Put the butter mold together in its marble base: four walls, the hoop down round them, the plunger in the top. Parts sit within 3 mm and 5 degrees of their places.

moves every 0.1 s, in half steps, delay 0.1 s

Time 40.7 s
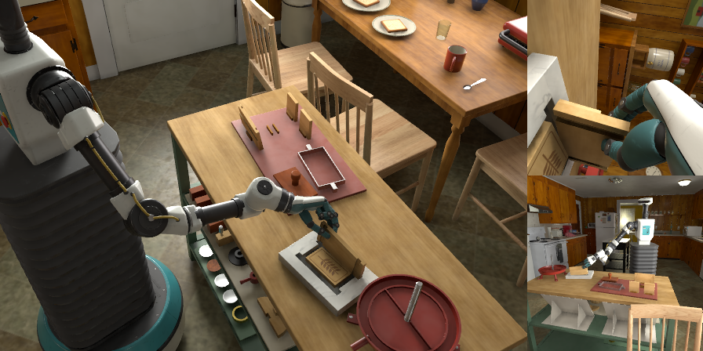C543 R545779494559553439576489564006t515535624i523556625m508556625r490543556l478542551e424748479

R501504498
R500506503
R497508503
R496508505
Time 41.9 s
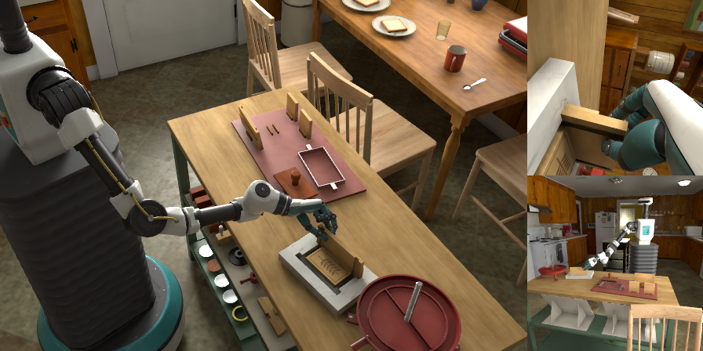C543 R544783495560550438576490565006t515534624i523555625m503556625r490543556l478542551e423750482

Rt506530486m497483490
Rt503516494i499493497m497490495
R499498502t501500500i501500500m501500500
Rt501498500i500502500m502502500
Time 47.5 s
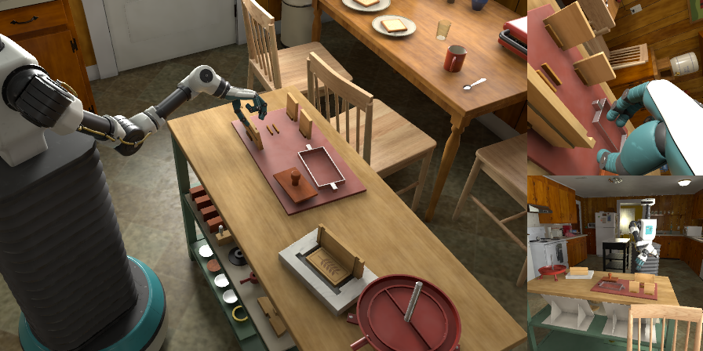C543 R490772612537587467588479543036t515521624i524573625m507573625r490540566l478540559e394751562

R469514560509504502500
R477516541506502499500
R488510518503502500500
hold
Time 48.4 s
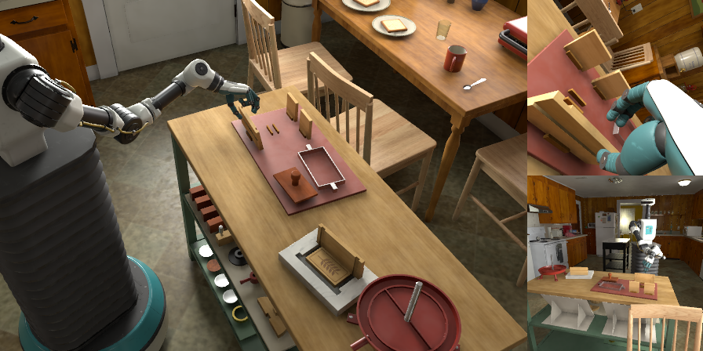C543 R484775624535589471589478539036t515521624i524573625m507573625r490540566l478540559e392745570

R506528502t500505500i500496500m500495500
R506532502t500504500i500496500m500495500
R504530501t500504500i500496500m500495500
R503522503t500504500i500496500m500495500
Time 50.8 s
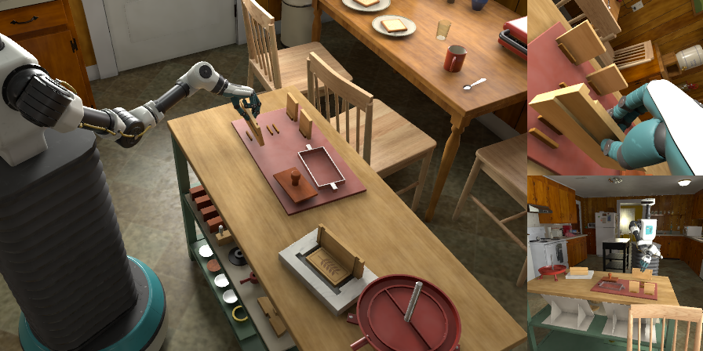C543 R488773616534590471590479539008t515535625i524558625m506557625r490541558l478540553e394747567

R527472391496496505500
R525478389496496505500
R526482392495496506500
R527486391494494508500
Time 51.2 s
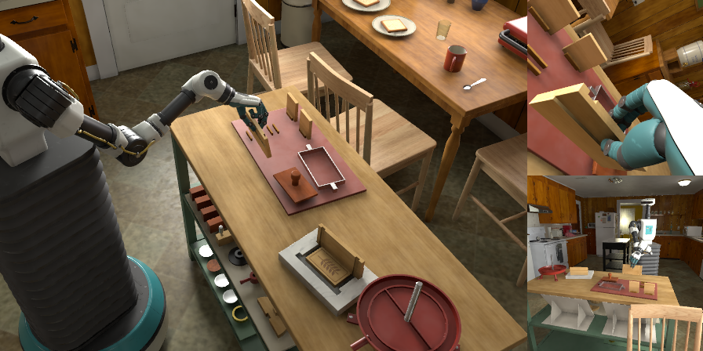C543 R494769594532590470589483542008t515535625i524558625m506557625r490542558l478541553e398754554

R528488392494494511500
R530490390493494512500
R530492390491494514500
R531494391491492514500
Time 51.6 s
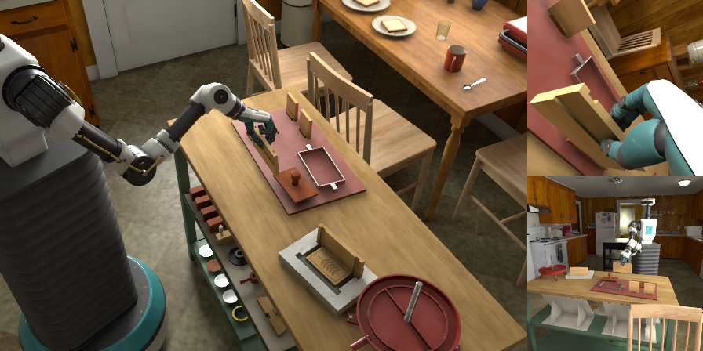C543 R500767572526591467588491546008t515535625i524558625m506557625r490542558l478541553e406757537

R531492391490492515500
R531494391492492517500
R532496390492494517500
R534496391493494515500
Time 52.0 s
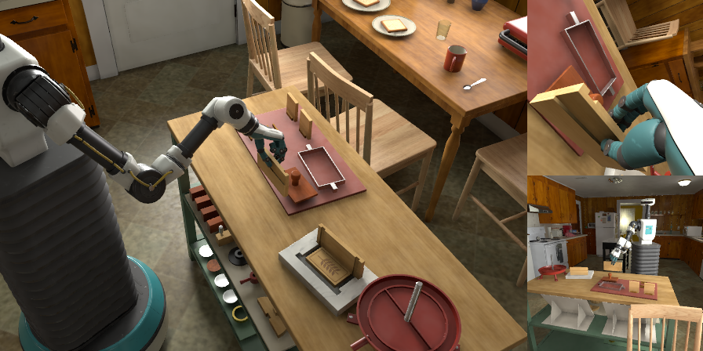C543 R507767550518591463586504552008t515535625i524558625m506557625r490542558l478541553e417753515

R534498391493492512500
R533498393494492511500
R533498393498494509500
R534498391502494504500
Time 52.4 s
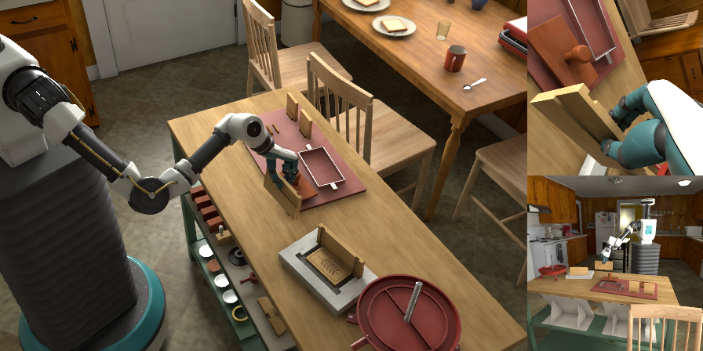C543 R514768528512591459582514555008t515535625i524558625m506557625r490542558l478541553e424742493

R534500391503494500500
R534502391505494497500
R536502392508494493500t499508498i499496499r500501499l500501499
R537502394510494490500
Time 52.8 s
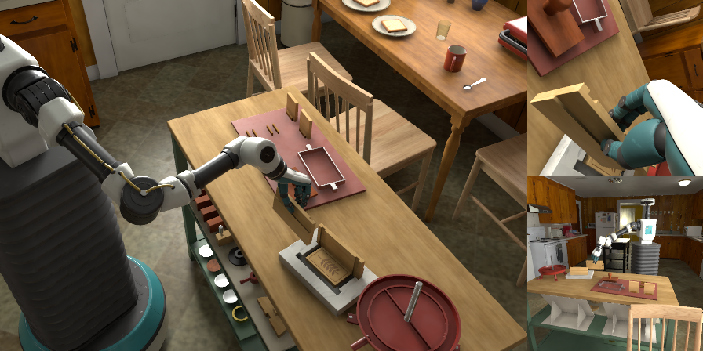C543 R522769505513592462580513559008t515535625i524558625m506557625r490542558l478541553e426725472

R537504394512496489500
R540504393510496488500
R540506403509498489500
R535512415506500492500
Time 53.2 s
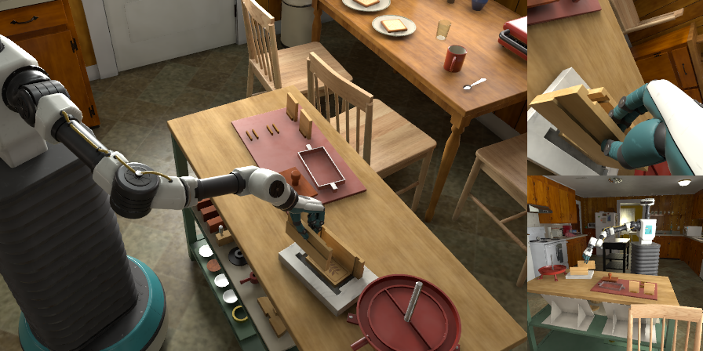C543 R531771484521593469578503562008t515535625i523558626m506557625r490542557l478542552e427705462

R521522445
R510526472
R502516491498498499500
hold
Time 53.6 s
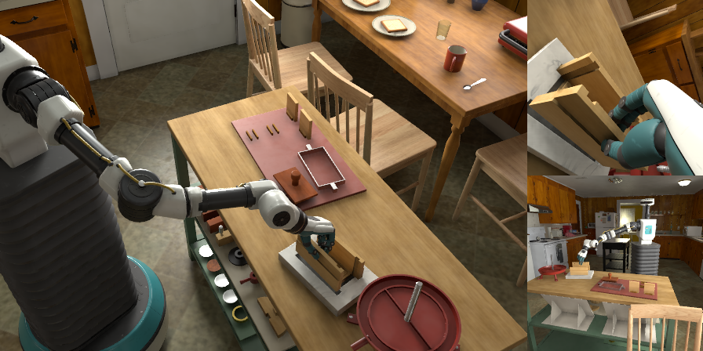C543 R536776473523593472578500562008t515535625i523558626m506557625r490542557l478542552e428714467

hold
hold
hold
hold
hold
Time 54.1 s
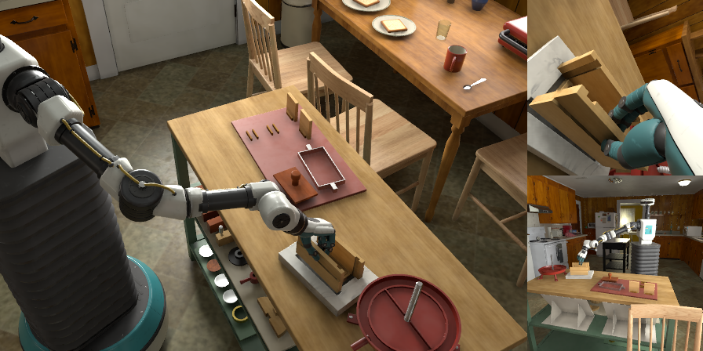C543 R536777473524593471578500563008t515535625i523558626m506557625r490542557l478542552e428716468

R492494504
hold
hold
hold
R497498500500500503500
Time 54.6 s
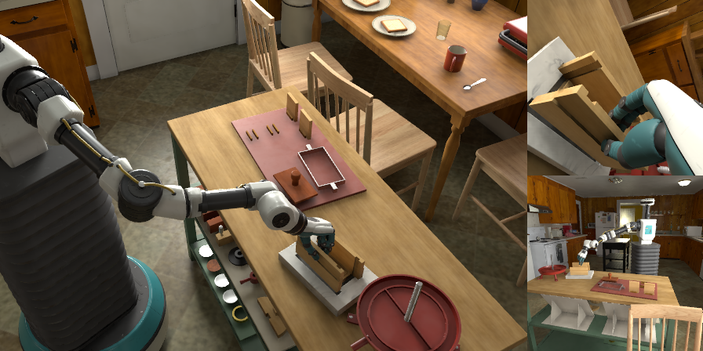C543 R536777474524593471578499563008t515535625i523558626m506557625r490542557l478542552e428715468

R499500502501498506500
R499504504501498506500
R496506505
R495508503
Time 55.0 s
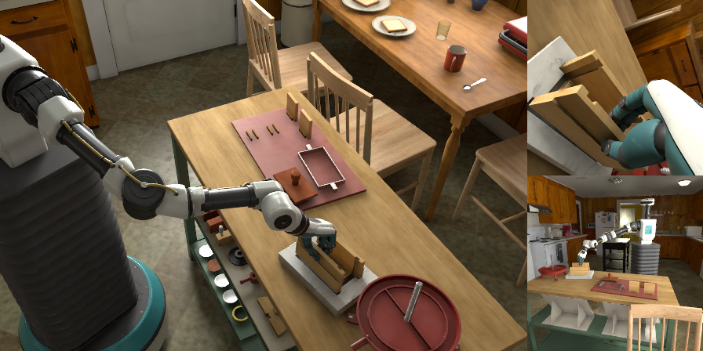C543 R537778474521594472577501564008t515535625i523558626m506557625r490542557l478542552e429718471

R494506501
R494504501
R496502499500500500500
R497498497502500501500
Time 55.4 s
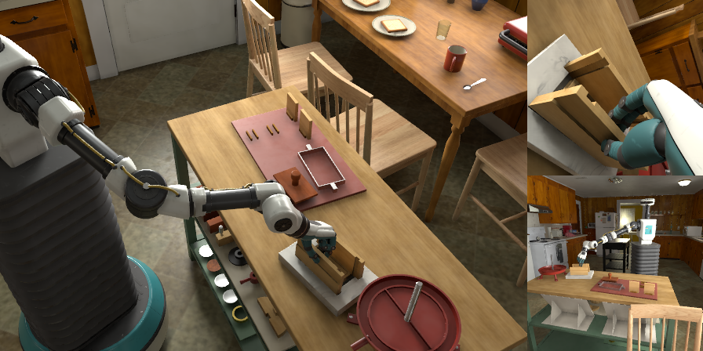C543 R537780474521594472577502564008t515535625i523558626m506557625r490542557l478542552e429720473

R498496499
R498496499
hold
R493498502497500497500
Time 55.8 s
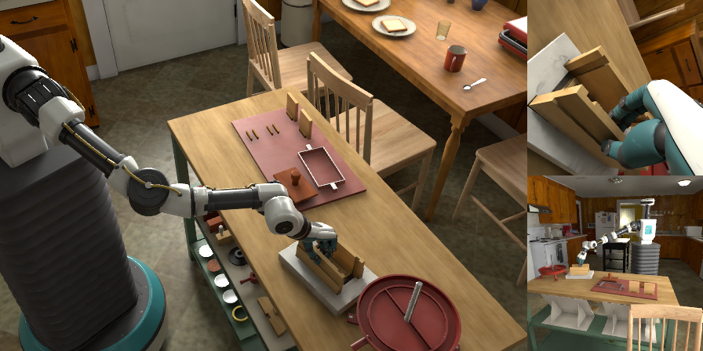C543 R537781473520594473577502564008t515535625i523558626m506557625r490542557l478542552e431720476

R492502504495500496500
R491504505494500495500
R489506507495500496500
R491502505497500497500
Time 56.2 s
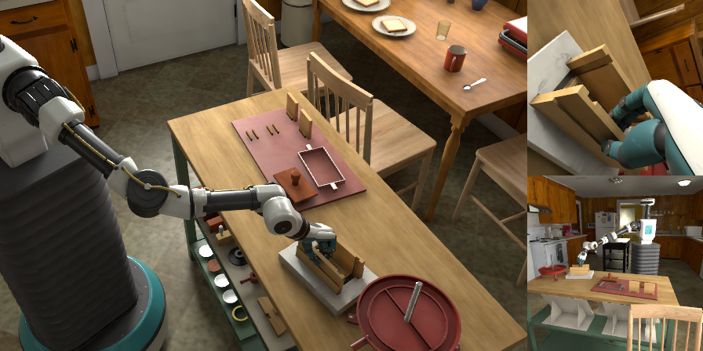C543 R537782473522593471577502564008t515535625i523558626m506557625r490542557l478542552e430721474

R493498502498500499500
hold
hold
Rt500504499i500498499m500498499
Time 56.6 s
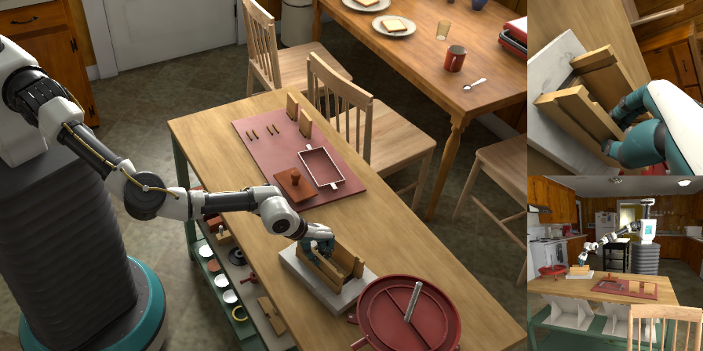C543 R536783474523592469577502564008t514535625i523558626m506557625r490542557l478542552e429722473

R496496502t501500500i500499500m500499500
Rt500498500i500502500m500502500
Rt500496500i500505500m500504500
Rt500490500i500511500m500511500r500500502l500500501
Rt500488499i500513500m500514500r500498503l501498503
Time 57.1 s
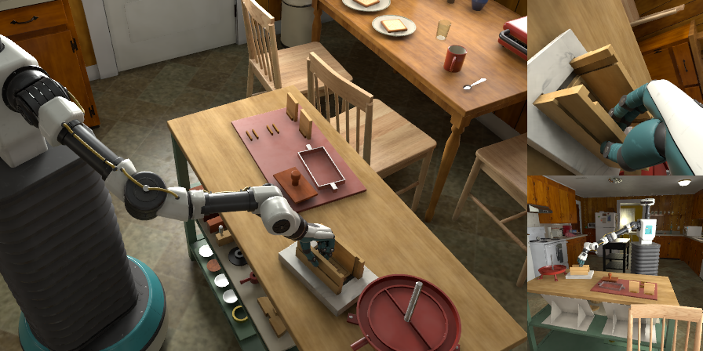C543 R536783474523592469577502564015t514531625i523561625m506561625r490542557l478542552e429722474

Rm500510500r500497504l500499503
Rt500496500r500498504l501498504
Rt501499500r500499503
Rl501499503
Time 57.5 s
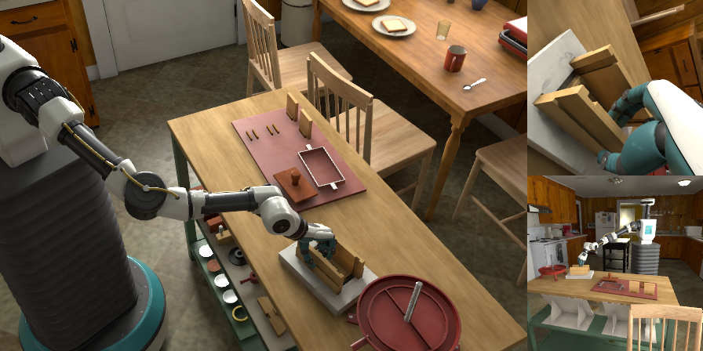C543 R536783474523592469577502564037t514520625i523573625m506573626r490540562l478539556e429722474

Rr500500502
Rr500500502l500500502
hold
Rr500501501
R494482501r500501501
R494460501
R494436501
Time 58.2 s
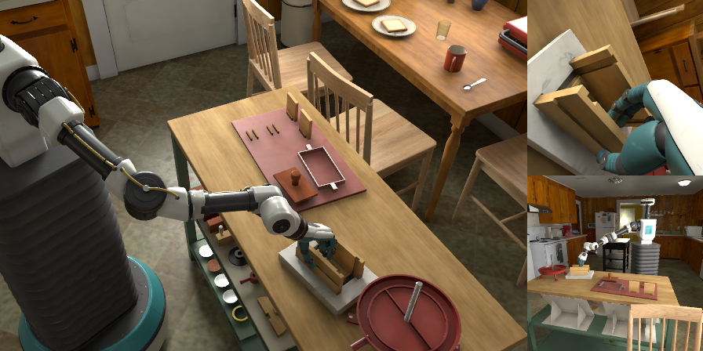C543 R536782474523592469577502564037t515521624i523573625m506573626r490540566l478539560e429721473

R494418501
R494418501
R496432502
R495454503
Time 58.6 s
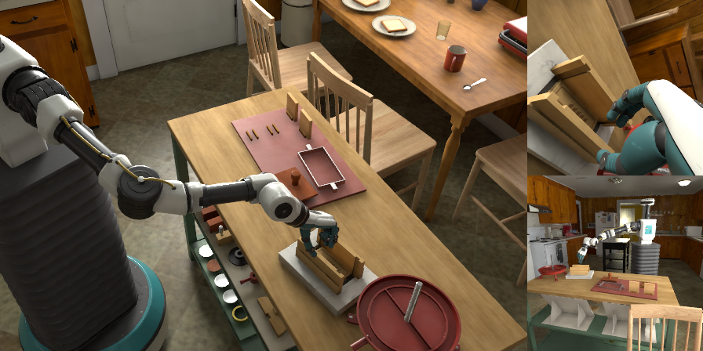C543 R537769474523592469577502564037t515521624i523573625m506573626r490540566l478539560e428709465

hold
hold
hold
hold
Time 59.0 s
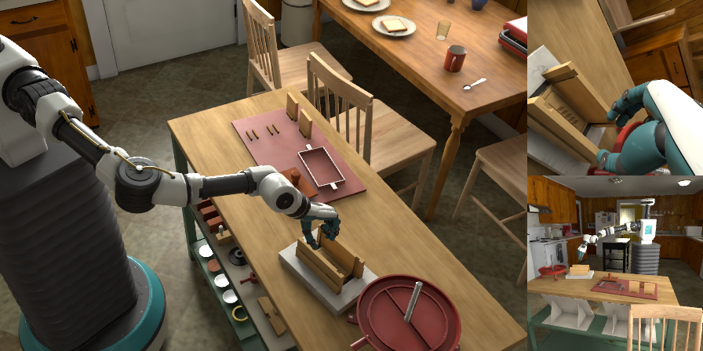C543 R537763474523592469577502564037t515521624i523573625m506573626r490540566l478539560e429703464

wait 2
R492494501
hold
R492494501
hold
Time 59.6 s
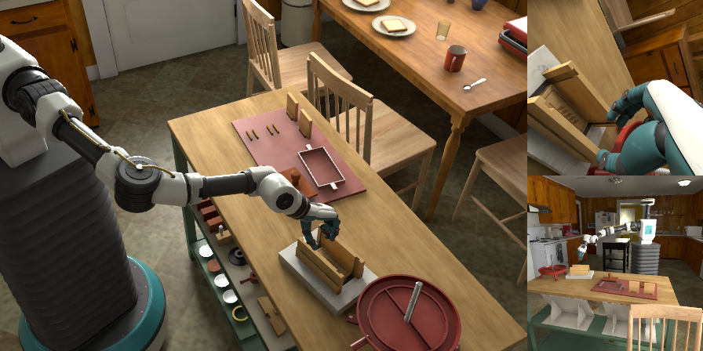C543 R537763474523592469577502564037t515521624i523573625m506573626r490540566l478539560e429702463

hold
hold
B505501499
B514502498
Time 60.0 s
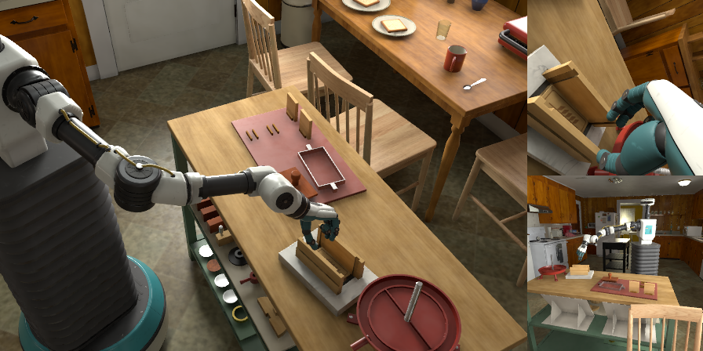C543 R536763474523592469577502564037t515521624i523573625m506573626r490540566l478539560e429701463

B524503496
B532505495
B540506494
B545506493
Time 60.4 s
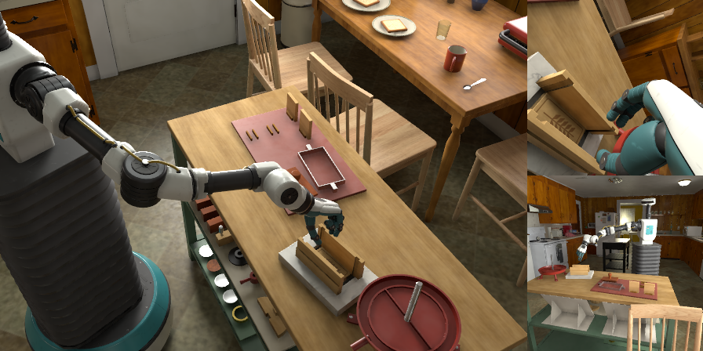C543 R541763479523592469578502563037t515521624i523573625m506573626r490540566l478539560e433702470

B546506492
B545506492
B544506493
B539506494
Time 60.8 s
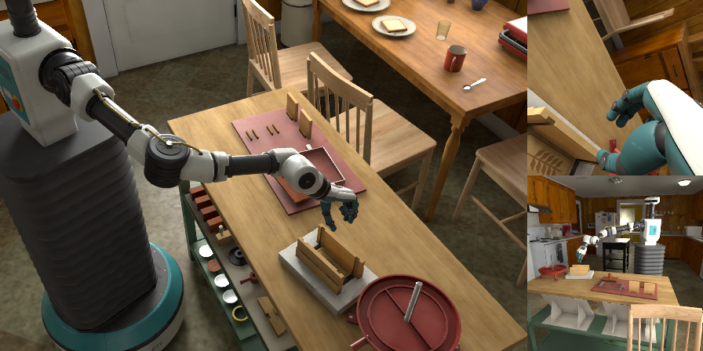C543 R551764490522592468579502561037t515521624i523573625m506573626r490540566l478539560e443701483

B532505495
B524503496
B514502497
hold
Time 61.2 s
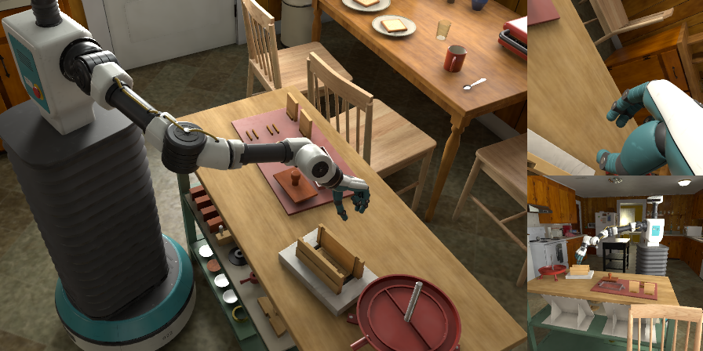C543 R559764499521592468580502560037t515521624i523573625m506573626r490540566l478539560e451701493

hold
hold
hold
hold
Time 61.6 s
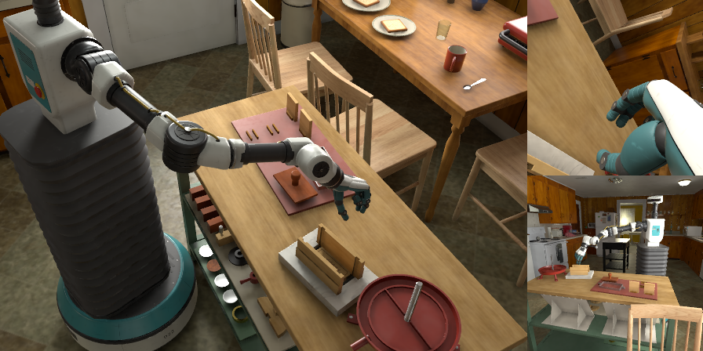C543 R559763498521592468580502560037t515521624i523573625m506573626r490540566l478539560e451701494

hold
hold
hold
hold
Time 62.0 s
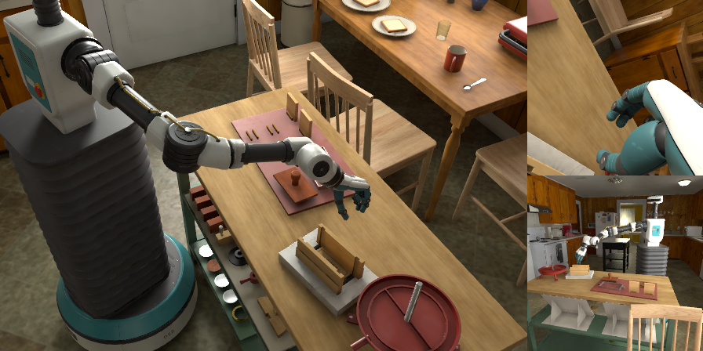C543 R559763499521592468580502560037t515521624i523573625m506573626r490540566l478539560e451701494

R490498522
R487500548500502503500
R482502576
R479500593500504503500
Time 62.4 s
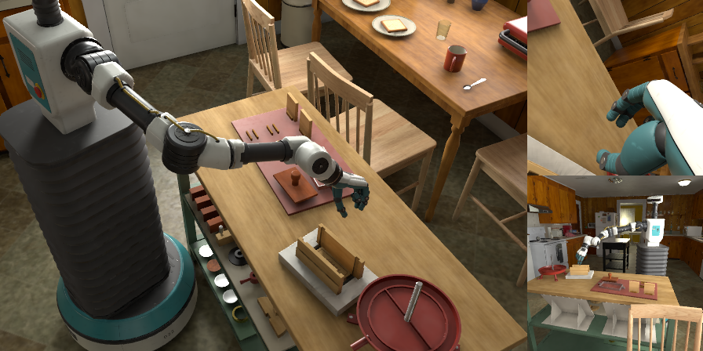C543 R559764503520593468580503559037t515521624i523573625m506573626r490540566l478539560e451702494

R477504605499504502500
R478504610498506499500
R476504612500506497500
R478504613500506497500
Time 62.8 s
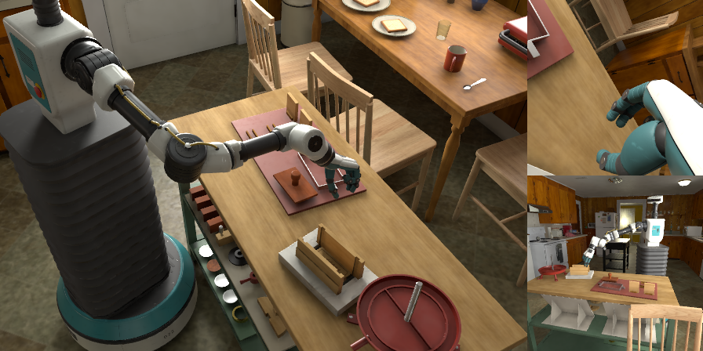C543 R555765523518593467582504557037t515521624i523573625m506573626r490540566l478539560e450715498

R478504613500506497500
R479504612500506497500
R479504612500506497500
R479504612498506499500
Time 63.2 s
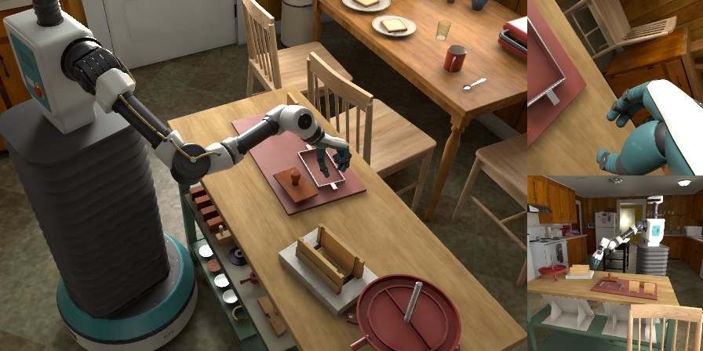C543 R551767546519592466585502553037t515521624i523573625m506573626r490540566l478539560e450734514

R479504612498506499500
R479504612498506499500
R479504612498506499500
R479504612498506499500
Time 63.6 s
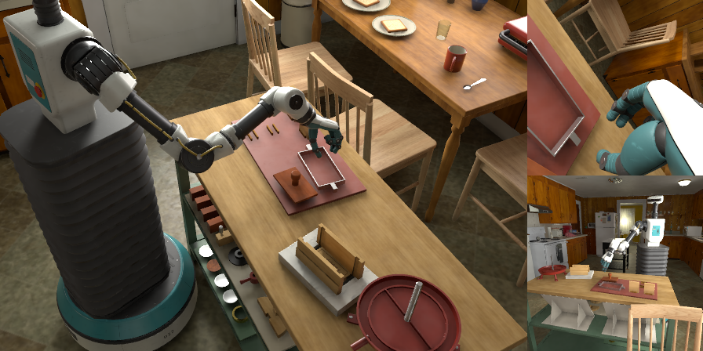C543 R547768568518592465587501549037t515521624i523573625m506573626r490540566l478539560e449746538

R479504612500506497500
R478504610500506497500
R478504610500506500500
R478504610500506500500
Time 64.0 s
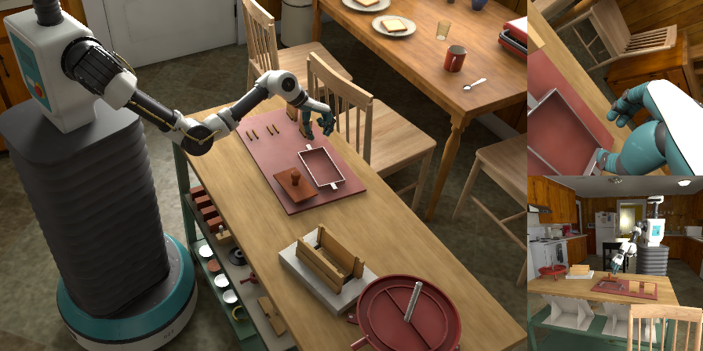C543 R543770591518592464589501545037t515521624i523573625m506573626r490540566l478539560e446749562

R478504610498506499500
R478504610500506497500
R479506602
R481508590500504497500
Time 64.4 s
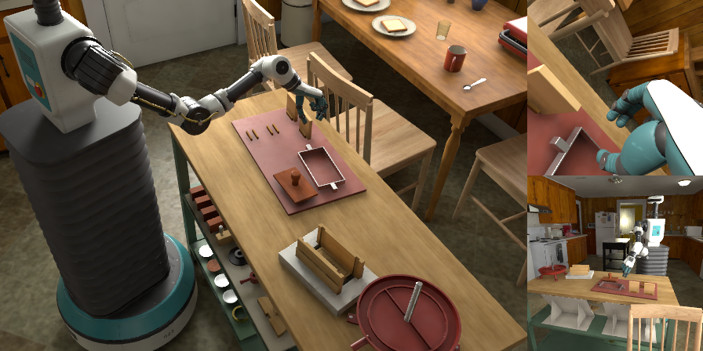C543 R539771613516591463591501541037t515521624i523573625m506573626r490540566l478539560e443744582

R486514566
R489516545
R494512521
hold
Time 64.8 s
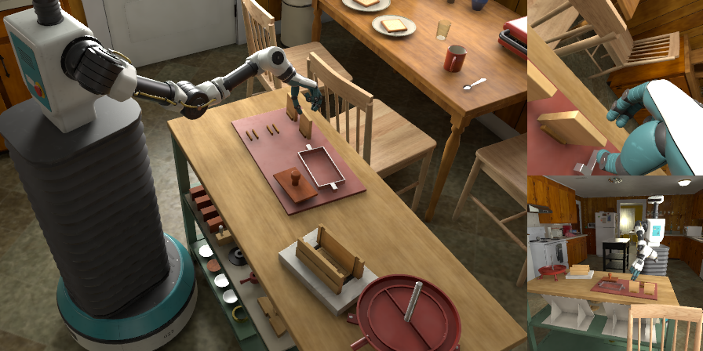C543 R536774628516591462592500540037t515521624i523573625m506573626r490540566l478539560e441739592

R497496500
hold
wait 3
R500498497
R501498498
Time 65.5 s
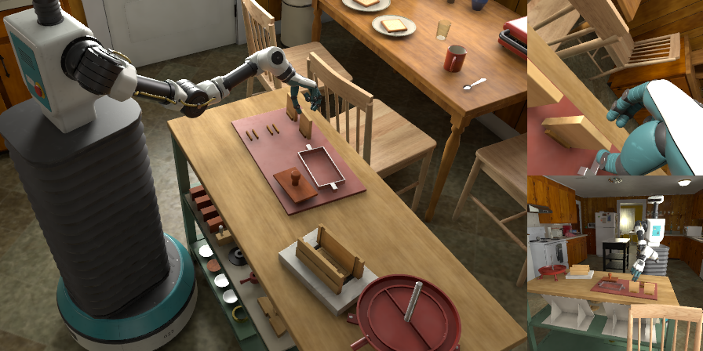C543 R536775629516591462592500540037t515521624i523573625m506573626r490540566l478539560e440739593

hold
hold
hold
R497510500t500505500i500495500m500494500
R497524500
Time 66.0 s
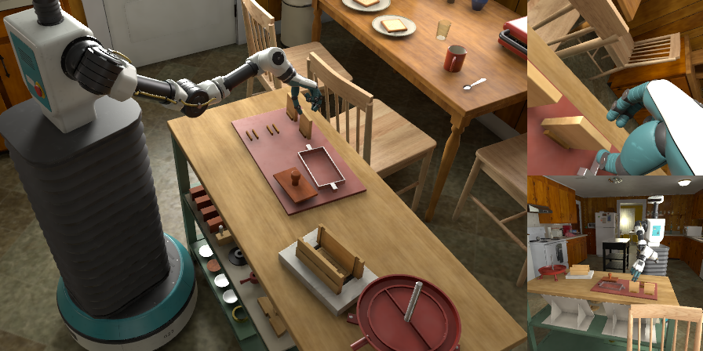C543 R537775629516591462592500540037t515521624i523573625m506573626r490540566l478539560e441739593

R496534499t500505500i500495500m500494500
R497532500t500504500i500495500m500494500
R497528500t500504500i500495500m500494500
R497520500t500504500i500495500m500494500
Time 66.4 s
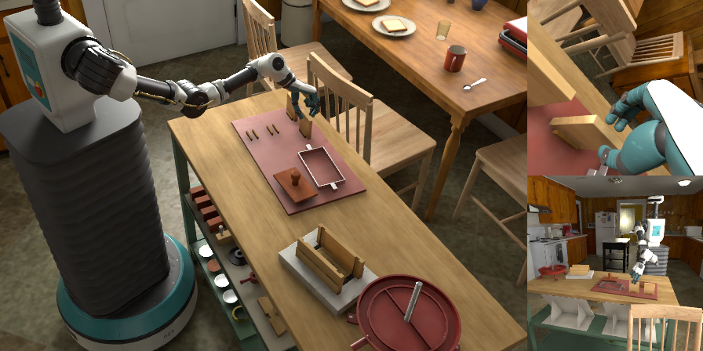C543 R537782629516591462592500540024t515527624i523567626m506565626r490540566l478539560e441739593

R496510499t500504500i500495500m500494500
R497502497t499504500i500495500m500494500
Rt499505500i500494500m500494500
Rt500505500i500494500m500494500
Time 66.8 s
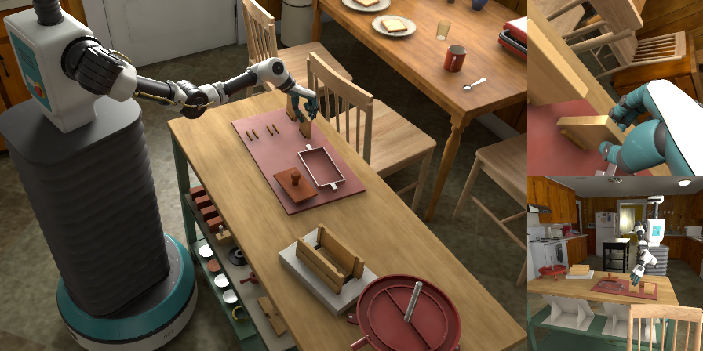C543 R536785629516591462592500540012t515531625i523560626m506557626r490540566l478539560e440740592

Rt500500499i500494500m500499499
Rt500504499i500498499m500497498
Rt500510497i500498498m500495497r500500499l501500499
Rt501512497r500500497l501500497
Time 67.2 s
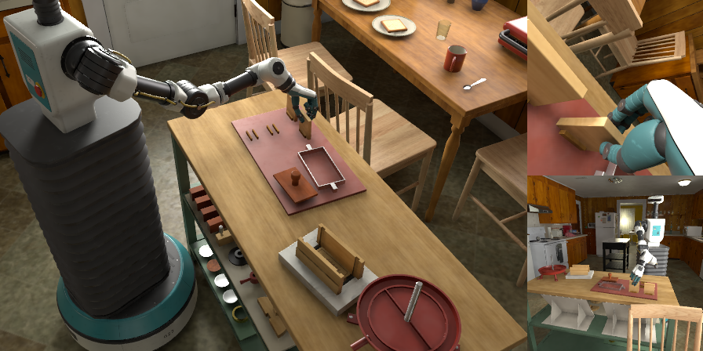C543 R537785629516591462592500540009t515531625i524555626m506555626r490540566l478539560e440739592

Ri499497499
Rt501509498i499496499r500500497l501500497
Rr500500497
Rl500500498
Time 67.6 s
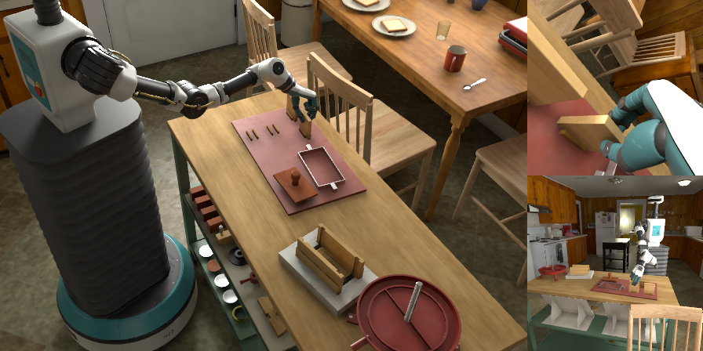C543 R537785629516591462592500540008t515533625i524556625m507555626r490540563l479539557e440739592

Rr500500497l500500498
R497484500502502501500
R497462497r500501498l500501498
R498444477501506498500
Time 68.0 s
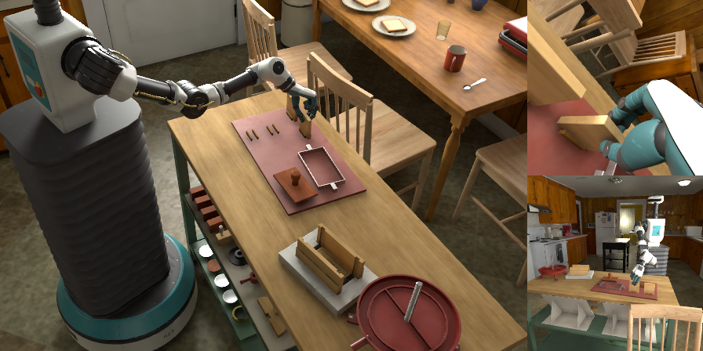C543 R537784629515592463592500539008t515533625i524556625m507555626r490540559l479539554e441739592

R497442443500514500500
R496450412499524502500r500501499l500501499
R496458394499528502500
R495470388499530502500
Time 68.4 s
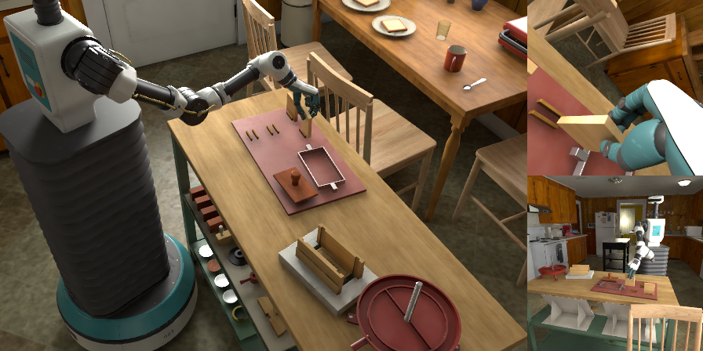C543 R536773616511592461596500528008t516533625i524556625m507555626r490541558l478541552e441742588

R498474385499532502500
R496474384499532502500
R496472384499532502500
R495474385499530502500
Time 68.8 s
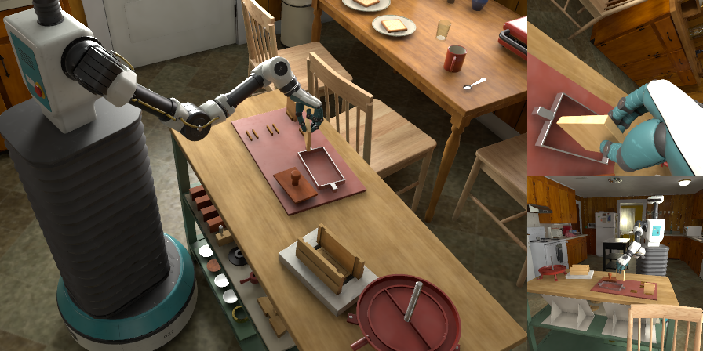C543 R536769593502592460600501507008t516533625i524556625m507555626r490542558l478541552e444747575

R496474384499530502500
R495474385499530502500
R496472384499532502500
R497474387499532502500
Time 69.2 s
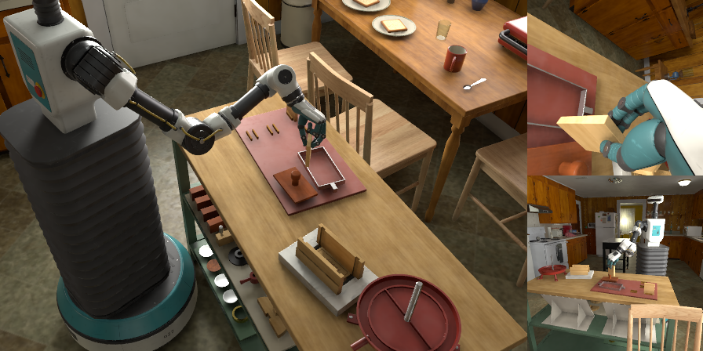C543 R535764569493592461599502486008t516533625i524556625m507555626r490542558l478541552e448748559

R496474384499532502500
R496474384500530500500
R496474384500530500500
R495474385499530502500
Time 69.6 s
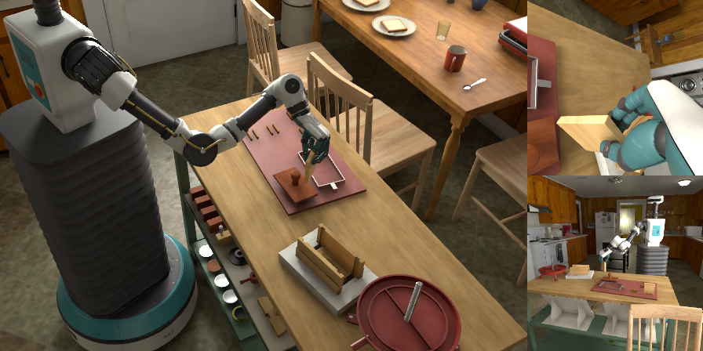C543 R535760546484592463594503465008t516533625i524556625m507555626r490542558l478541552e452744542

R495472385499532502500
R495472385499532502500
R496474384499530502500
R495476383499530502500
